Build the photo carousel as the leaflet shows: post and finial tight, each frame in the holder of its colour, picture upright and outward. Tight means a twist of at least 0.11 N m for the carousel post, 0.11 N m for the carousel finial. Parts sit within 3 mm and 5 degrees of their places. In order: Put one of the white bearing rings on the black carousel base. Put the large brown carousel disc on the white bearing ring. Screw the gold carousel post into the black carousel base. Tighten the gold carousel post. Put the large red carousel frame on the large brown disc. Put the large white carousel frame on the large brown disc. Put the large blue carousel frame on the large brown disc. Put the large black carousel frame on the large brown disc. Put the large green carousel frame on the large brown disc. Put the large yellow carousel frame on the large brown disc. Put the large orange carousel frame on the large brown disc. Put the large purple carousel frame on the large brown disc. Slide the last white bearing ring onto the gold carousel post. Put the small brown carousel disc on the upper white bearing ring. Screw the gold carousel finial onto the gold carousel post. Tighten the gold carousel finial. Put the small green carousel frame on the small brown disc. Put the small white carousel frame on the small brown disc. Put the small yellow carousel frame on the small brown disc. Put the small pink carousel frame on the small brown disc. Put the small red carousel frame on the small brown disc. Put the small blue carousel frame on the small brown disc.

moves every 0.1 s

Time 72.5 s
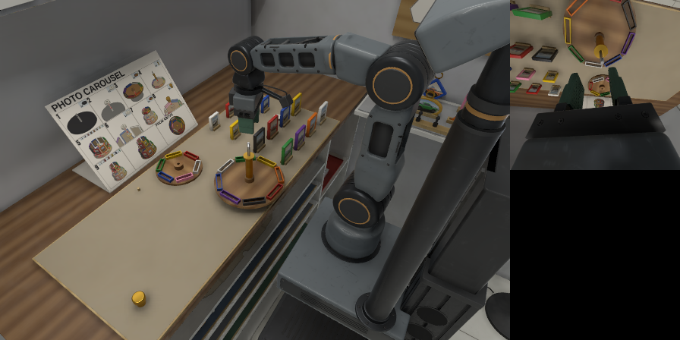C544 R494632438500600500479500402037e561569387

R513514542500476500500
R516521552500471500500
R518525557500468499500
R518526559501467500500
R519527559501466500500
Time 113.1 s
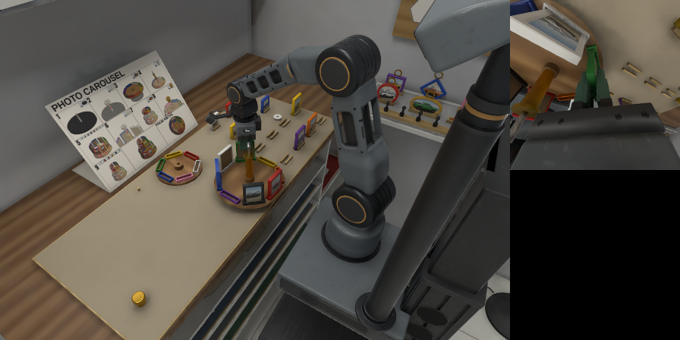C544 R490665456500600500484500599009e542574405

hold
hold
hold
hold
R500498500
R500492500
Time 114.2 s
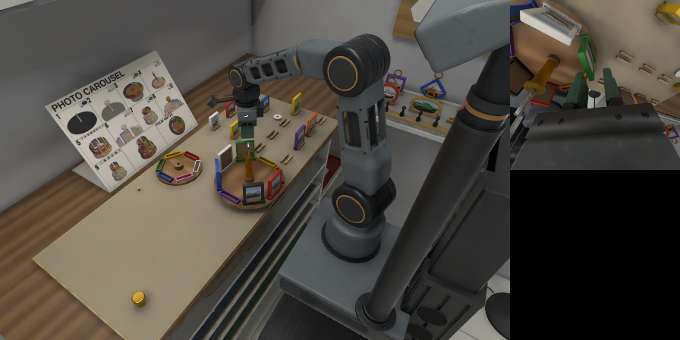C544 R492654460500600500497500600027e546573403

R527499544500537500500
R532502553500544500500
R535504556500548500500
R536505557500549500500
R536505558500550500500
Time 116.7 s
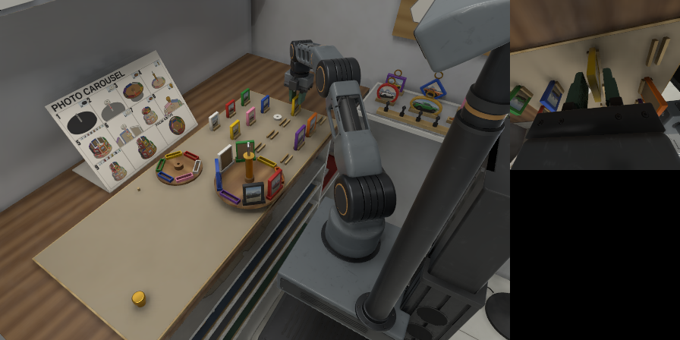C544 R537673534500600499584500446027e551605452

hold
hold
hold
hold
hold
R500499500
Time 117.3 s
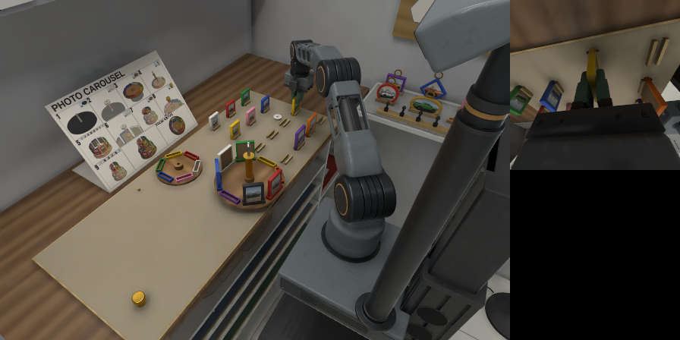C544 R537673533500600500584500446009e551605452

R500493500
R499486499
R497478494501497500500
R494473487501493500500
R490475473500485500500
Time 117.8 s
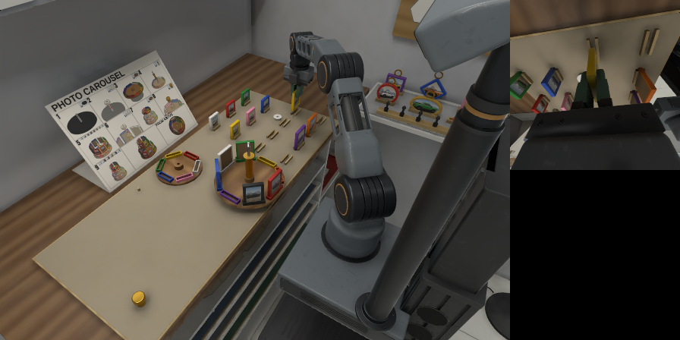C544 R536663530500600501587501452009e551600449

R485480460499479499500
R481482450500473499500
R478482445500471500500
R478482442499470500500
R477483441499469500500
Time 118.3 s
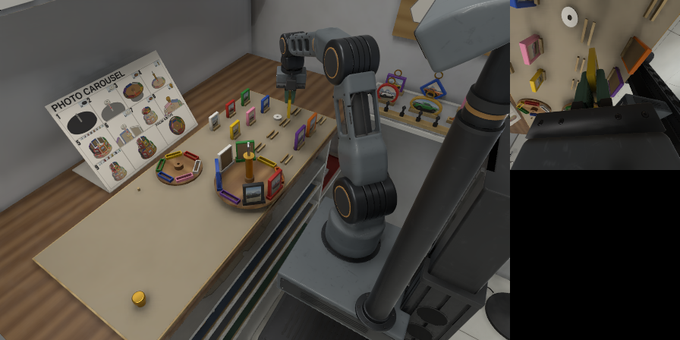C544 R526654502500600501600500499009e550582427

R477483442499469500500
R477483443499469500500
R477483442499469500500
R478483443499469500500
R478483444499469500500
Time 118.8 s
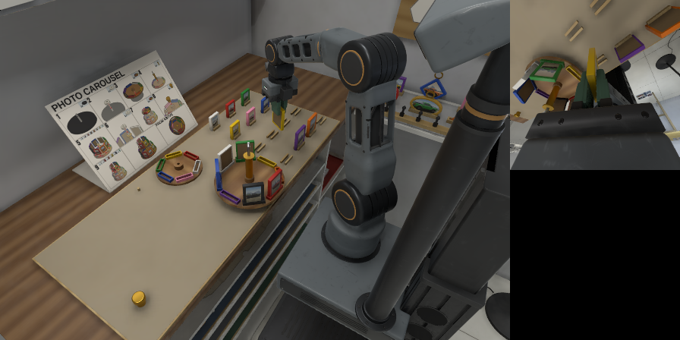C544 R515646473500600501585499553009e553572404

R478484445499470500500
R481488451499474500500
R485496462499479500500
R490510474499486500500
R493525485499492500500
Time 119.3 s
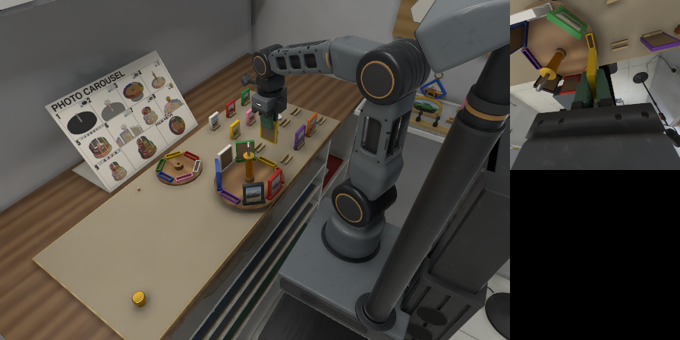C544 R507645452501600500560500580009e559569391

R497536494
R499539498500499501500
R500533499
R500523500
R500511500
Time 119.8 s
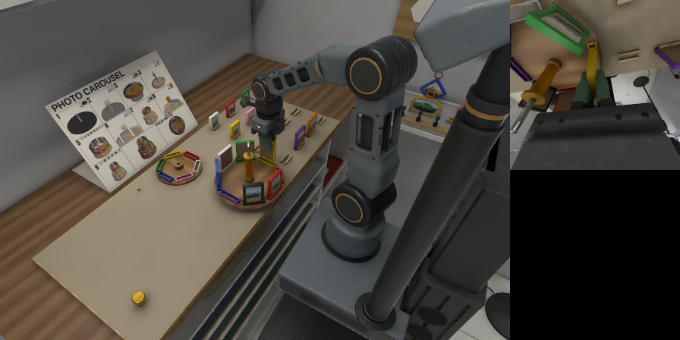C544 R507661451500600500558500581009e555570395

hold
hold
hold
hold
R500501500
R500503500
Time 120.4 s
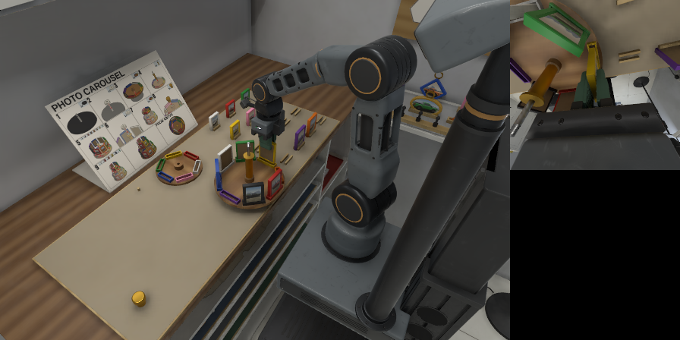C544 R507661451500600500558500581009e555570395

R500505500
R500505500
R500505500
R500506500
R500506500
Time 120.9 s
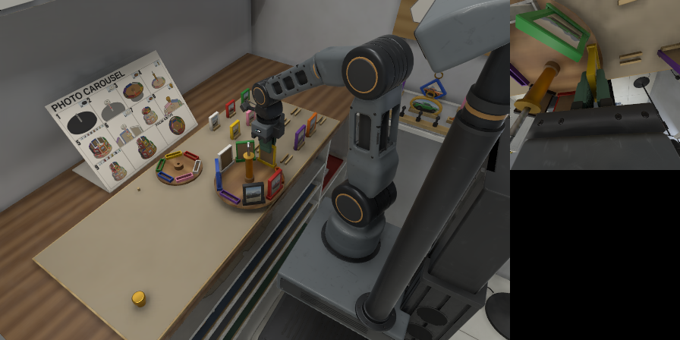C544 R507664451500600500558500581009e554570396

R500505500
R500503500
hold
hold
R500500501500501500518
hold
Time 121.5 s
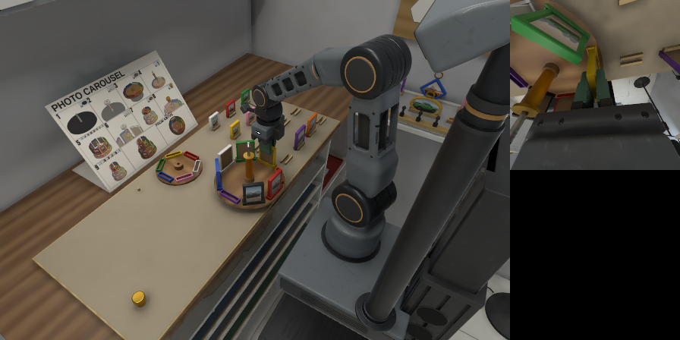C544 R507666451500600500559500581009e553570397

hold
R500500500
hold
hold
R500499500
R500493500
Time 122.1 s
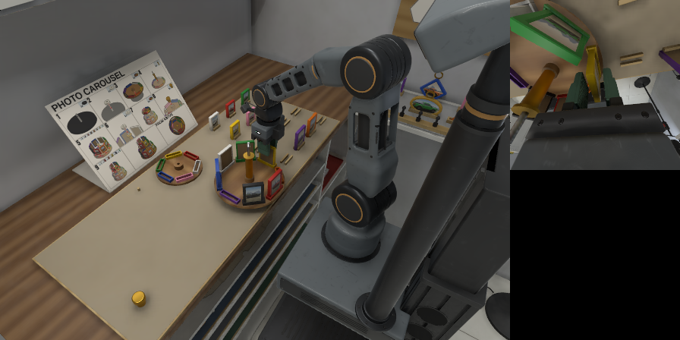C544 R507665451500600500559500581027e553570397

R500486500500499500500
R501478502500498500500
R504474505500495500500
R511477513500488500500
R518487521500480500500
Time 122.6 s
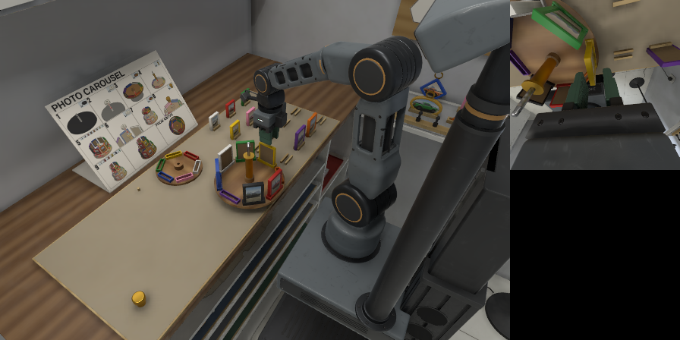C544 R509655454500600500552500586027e556570394

R527496531500471500500
R534502538500463499500
R538504543501459499500
R539505544501457500500
R540505545501457500500
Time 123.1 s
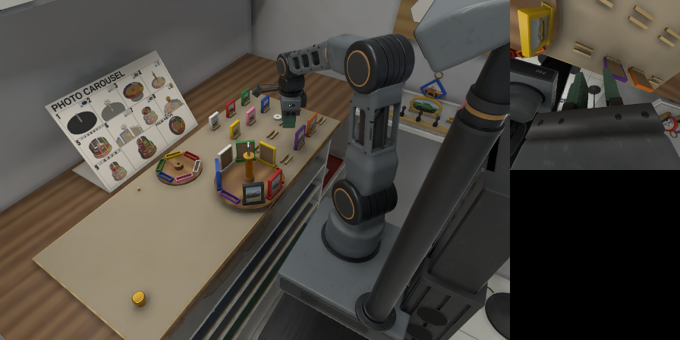C544 R526655473500600500490500599027e555571402

R540506546501456499500
R539506545501457499500
R538506542501458499500
R532509535501465500500
R524514527501473500500
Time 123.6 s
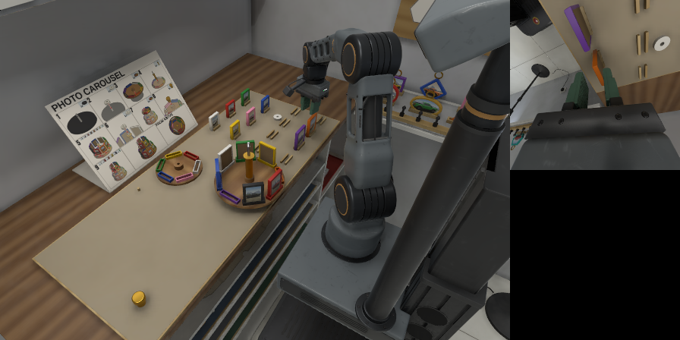C544 R545658495500600500425500567027e557576418

R514516517500484500500
R506516508500493499500
R502510502
hold
R500500500501500500500
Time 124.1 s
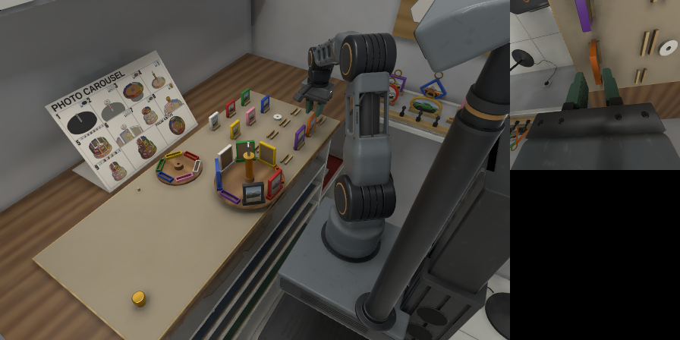C544 R549664500500600500416501554027e557579424

hold
hold
R499505499
R498510498
R498516499
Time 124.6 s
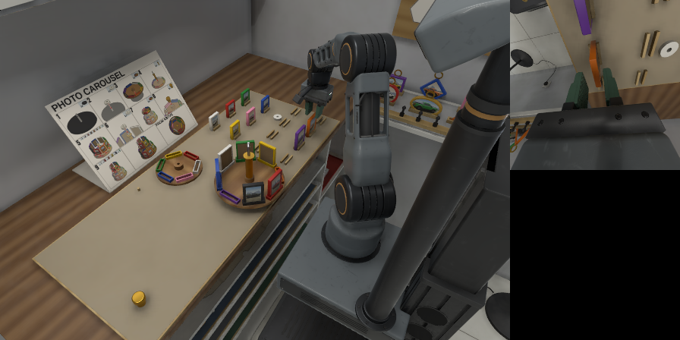C544 R548666500500600500416500554027e557579424

R499518499
R500517500
R500512500500501500473
R500506500
hold
